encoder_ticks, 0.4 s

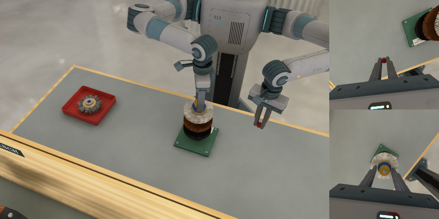R joints 112 13 -94 79 -70 95 -43, 636 -9 233, 0 0 -100, -94 -33 0, 54. L joints 114 40 -107 99 108 -86 37, 614 231 166, 0 -1 -100, -32 -95 1, 17. Torso joints 606. Base. Camera 1433 152 1082, -63 -24 -74, -33 94 -3
3317,2194,977,2942,1255,3126,1556,54,3350,2502,832,3169,3280,1065,2464,17,606,0,0,2048

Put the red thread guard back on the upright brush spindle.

3308,2195,992,2942,1244,3136,1418,54,3432,2475,869,3087,3356,959,2426,0,605,0,0,2048
